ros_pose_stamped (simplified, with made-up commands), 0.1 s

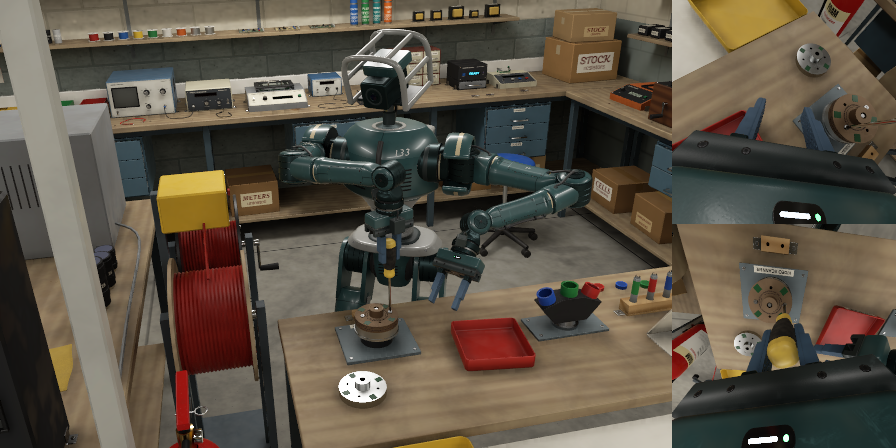R 455 107 246, 0 0 -100, -75 66 0, 29. L 487 250 159, 67 -23 -71, -32 -95 0, 50. Base. Camera 1789 441 962, -86 -30 -42, -32 95 -3
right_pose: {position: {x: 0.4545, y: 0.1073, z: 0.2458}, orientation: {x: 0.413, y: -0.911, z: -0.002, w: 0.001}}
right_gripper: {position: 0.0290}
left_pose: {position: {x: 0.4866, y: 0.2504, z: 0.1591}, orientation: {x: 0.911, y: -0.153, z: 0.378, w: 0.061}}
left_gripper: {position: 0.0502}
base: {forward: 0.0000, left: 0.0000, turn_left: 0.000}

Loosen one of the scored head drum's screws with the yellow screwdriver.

right_pose: {position: {x: 0.4565, y: 0.1072, z: 0.2428}, orientation: {x: 0.638, y: -0.770, z: -0.001, w: 0.002}}
right_gripper: {position: 0.0000}
left_pose: {position: {x: 0.4870, y: 0.2504, z: 0.1590}, orientation: {x: 0.911, y: -0.153, z: 0.377, w: 0.061}}
base: {forward: 0.0000, left: 0.0001, turn_left: 0.000}
